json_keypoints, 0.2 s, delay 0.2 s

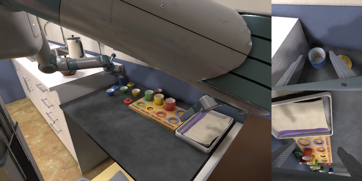R 650 -180 913, 0 60 -80, -100 0 0, 128. L 569 566 856, 56 47 -68, 64 -77 0, 76. Base. Camera 187 -599 1331, 36 82 -45, 91 -42 -4
{"right": {"points": [649.8, -252.0, 1009.0, 723.7, -179.9, 913.1, 576.1, -180.3, 912.6]}, "left": {"points": [501.4, 509.9, 937.8, 599.6, 529.4, 856.1, 537.9, 603.0, 856.0]}, "base": [0.0, 0.0, 0.000]}

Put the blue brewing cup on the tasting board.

{"right": {"points": [649.8, -252.2, 1008.9, 723.7, -180.0, 913.1, 576.1, -180.5, 912.6]}, "left": {"points": [515.7, 522.0, 909.0, 613.9, 541.5, 827.2, 552.2, 615.1, 827.1]}, "base": [-0.1, 0.0, -0.001]}
